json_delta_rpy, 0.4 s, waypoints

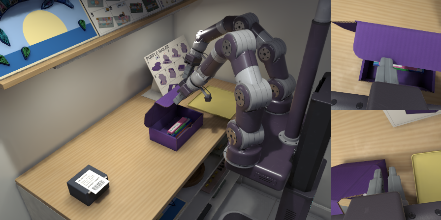R 553 -220 201, 23 36 -91, -1 -93 -37, 13. L 440 42 226, 60 7 -80, -1 -100 -9, 0. Base. Camera -198 1006 962, 49 -67 -56, -82 -57 -3

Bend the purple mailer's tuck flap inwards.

{"right": {"position": {"x": -0.3, "y": 0.1, "z": 0.3}, "rotation": {"roll": 0.0, "pitch": 0.1, "yaw": -0.7}}, "left": {"position": {"x": 0.0, "y": 0.0, "z": -35.0}, "rotation": {"roll": 2.2, "pitch": -4.4, "yaw": -0.7}}, "base": {"forward": 0.0, "left": -0.5, "turn_left": 0.0}}
